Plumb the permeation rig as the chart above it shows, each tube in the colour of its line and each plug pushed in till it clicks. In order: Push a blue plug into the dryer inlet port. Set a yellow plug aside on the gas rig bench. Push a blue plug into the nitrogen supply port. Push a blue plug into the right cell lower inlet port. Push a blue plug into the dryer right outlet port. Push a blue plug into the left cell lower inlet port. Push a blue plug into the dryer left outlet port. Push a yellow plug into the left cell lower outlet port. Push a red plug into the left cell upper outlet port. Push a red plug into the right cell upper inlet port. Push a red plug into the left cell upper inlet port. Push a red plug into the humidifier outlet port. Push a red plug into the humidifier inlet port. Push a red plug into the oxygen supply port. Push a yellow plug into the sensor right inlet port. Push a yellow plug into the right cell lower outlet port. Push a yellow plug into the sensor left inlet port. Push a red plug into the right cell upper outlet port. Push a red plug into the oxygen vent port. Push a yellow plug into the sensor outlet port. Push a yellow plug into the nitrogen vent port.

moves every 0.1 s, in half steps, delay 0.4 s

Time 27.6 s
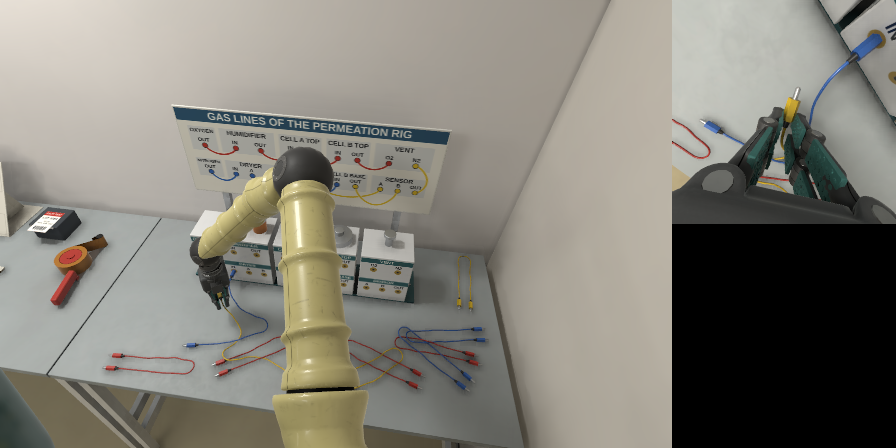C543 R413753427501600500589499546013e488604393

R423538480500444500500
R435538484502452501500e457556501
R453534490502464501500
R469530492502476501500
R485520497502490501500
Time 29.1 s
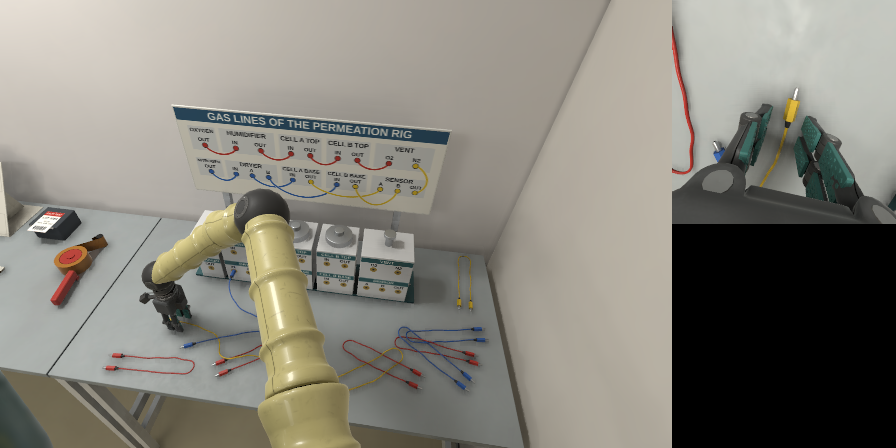C543 R380769420500600500523500597044e466631395

hold
hold
hold
R507498490500494500482
R519496481502486501500
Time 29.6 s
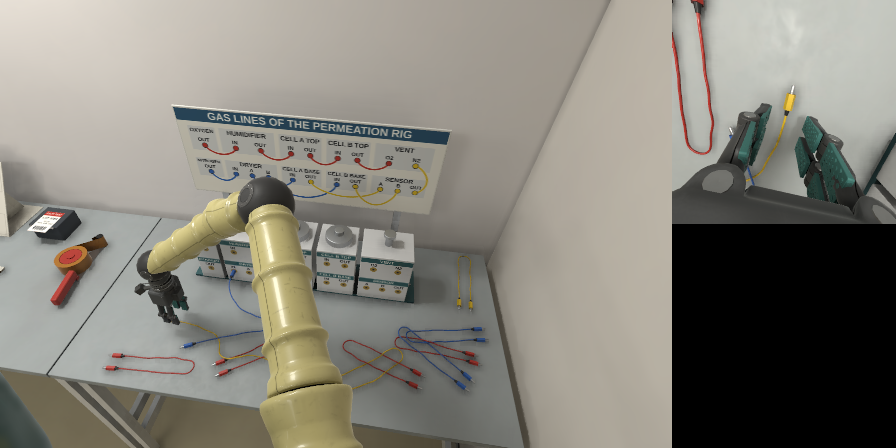C543 R380759420500600500524500597043e469623395

R535496469500472503500
R550494455500460503500
R561494448500452503500e560476507
R562496443500450503500e567482507
R553502452499458502500e551490505
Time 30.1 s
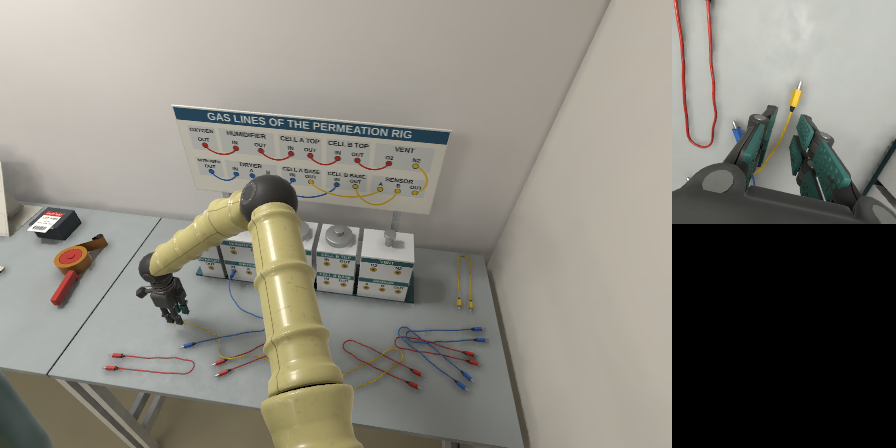C543 R383758417499600500516500599025e471621395

R535506466499470502500
R519508481497482500500
R507508490
R502506497500498500500
hold
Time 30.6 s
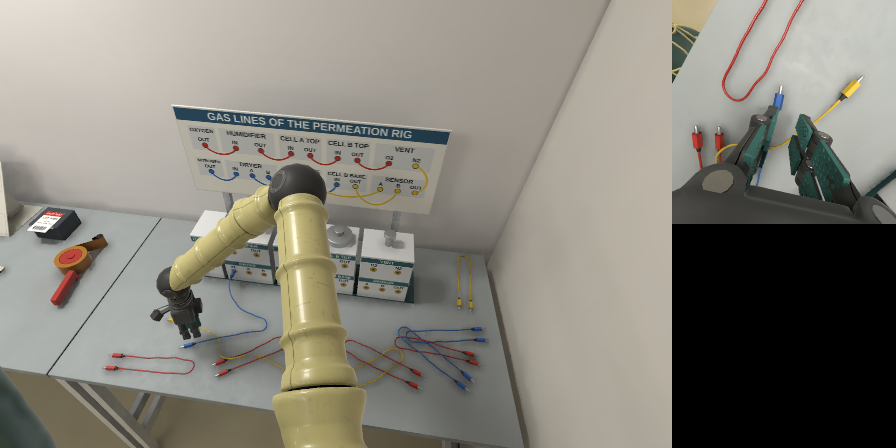C543 R398758404496600500475499597025e485615396

hold
hold
hold
R500508500
R500518500
R501532498
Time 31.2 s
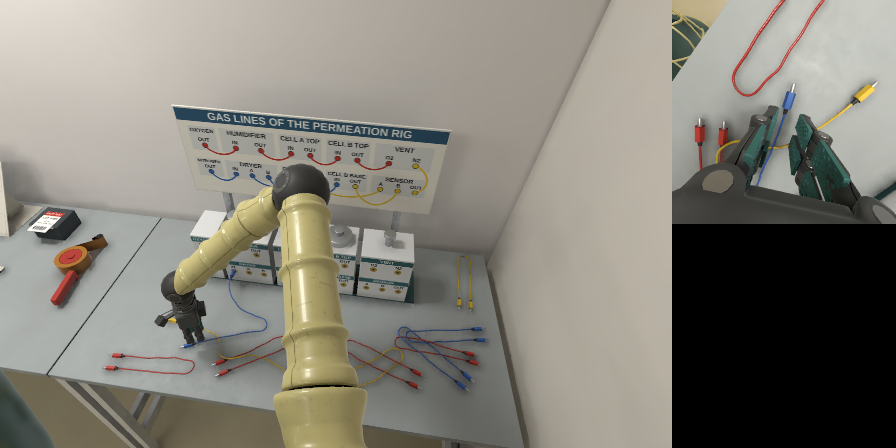C543 R400759402496600499469500595025e487616396

R500540500
R500540500
R500532500500502500500e496528505
R501522498e498520503
R502512501500500500500
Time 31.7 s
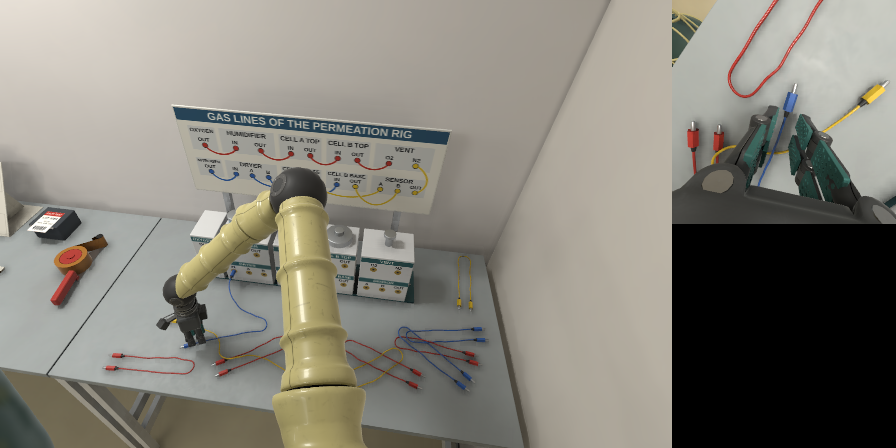C543 R400765402496600499469500595025e485618397

hold
hold
R500506500500500500490
R500506500500500500490
R500506500499500502478
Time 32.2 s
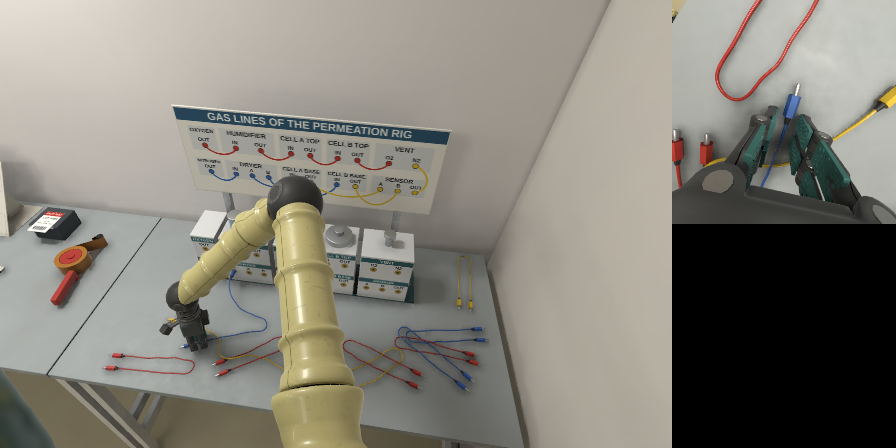C543 R400771402496600499470500595026e483624398

R500504500
hold
hold
hold
hold
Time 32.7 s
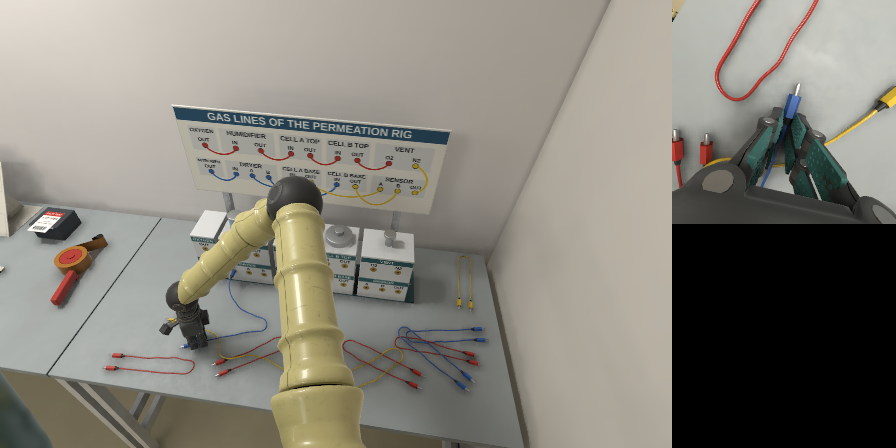C543 R400771402497600498470501595014e483624398

R500494500
R500482500
R500464503500506500500
R501452506500516500500e514466495
R501452513500532500500e512466494
R500462517500546500500e505468494
R498472526500558500500e495474494
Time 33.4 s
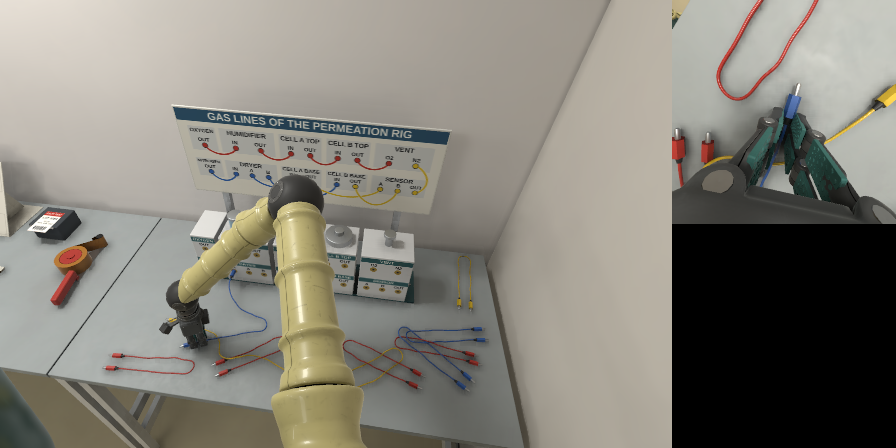C543 R400769402496600498470501595013e484623397

R496482529498566499500e488478493
R495486531498572499500e483482493
R493488530501572498500e479482492
R492486531500572500500
R489486532500570500500
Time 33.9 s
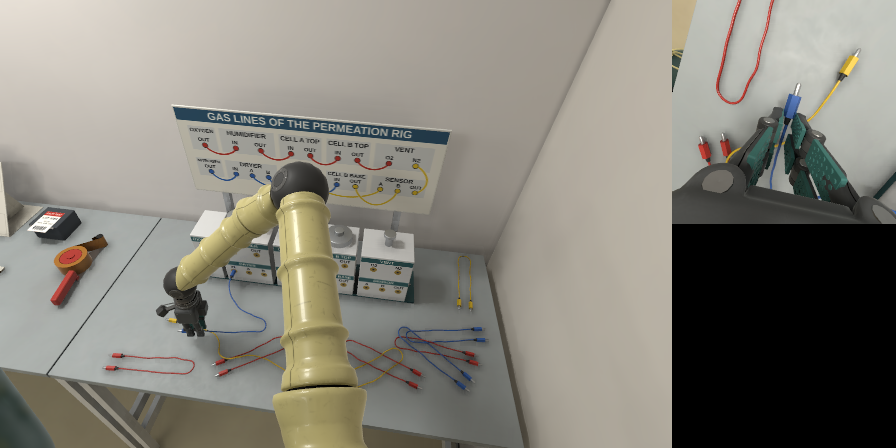C543 R400758406496600500504500600013e486614396

R487486538500570500500e470484490
R486486542500572500500e472490491
R488488553500572500500e475496494
R488488563500570500500e474502495
R489488572500568500500e474510498
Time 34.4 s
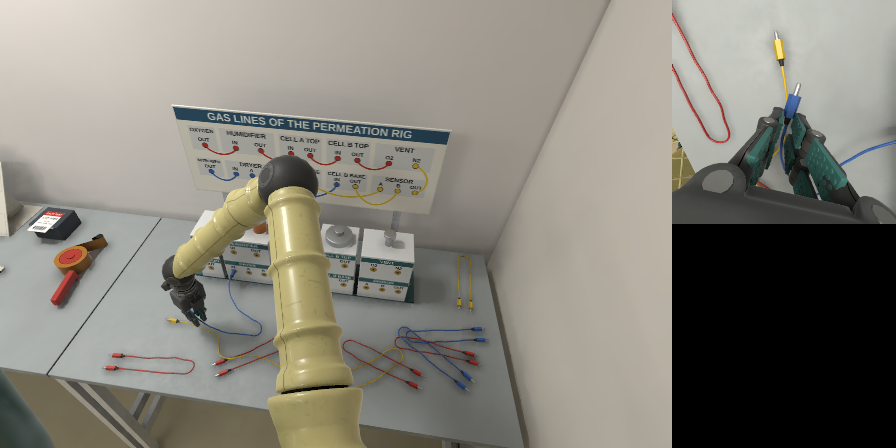C543 R399755414497600502561501579013e480609394

R490492577501564498500e480518500
R494500575503552500500
R497510568502538501500
R500518554502522501500
R502522541503510500500
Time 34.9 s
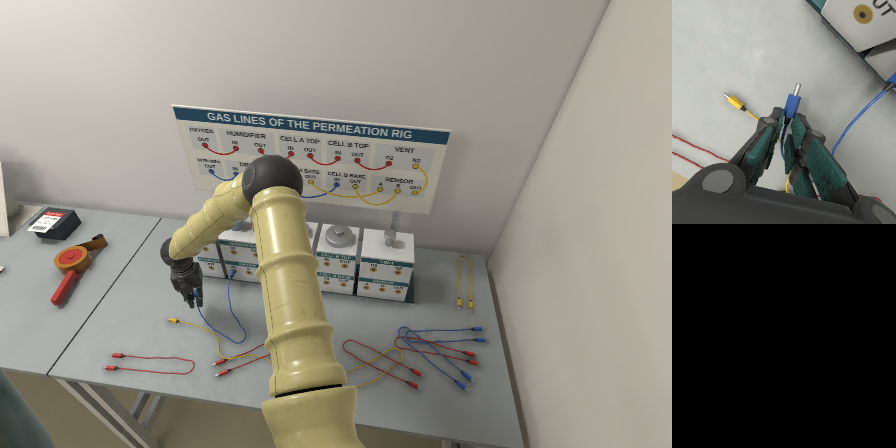C543 R395751431499600503599500517013e473608392

R503516527
R502512514500500500500
R501504508
hold
R501500498
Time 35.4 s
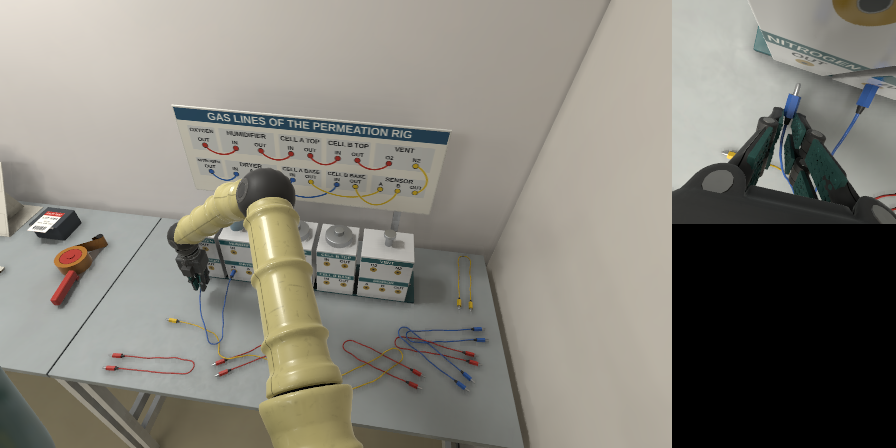C543 R395754447501600503599500485013e469617394

hold
hold
hold
R501502506503500500500
R502504511506500499500
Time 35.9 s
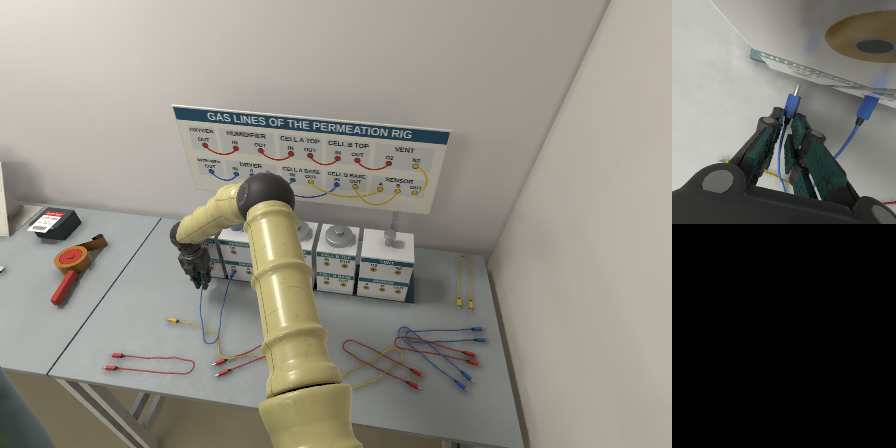C543 R395756450501600504599500485013e469620394

R501502513
R501500516
R503498517
R503500520503500500500e505512504
R503500522
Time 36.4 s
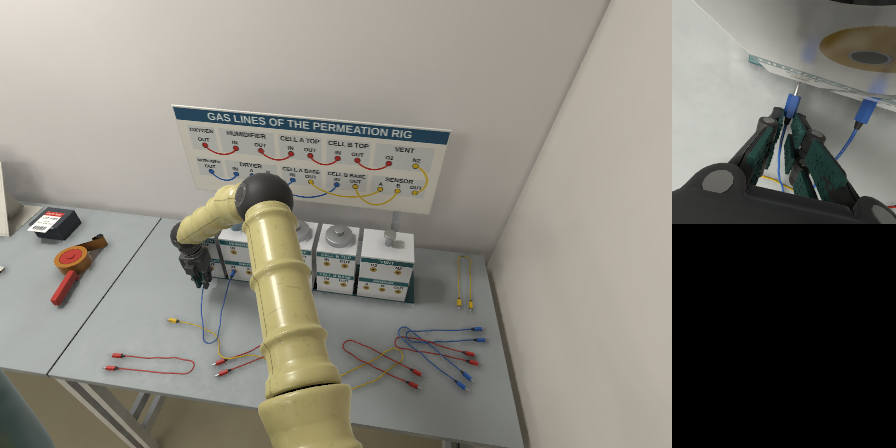C543 R395757451501600506599500485013e468620394

R505498521
R503498520
hold
R502500504
R500498497500502500500
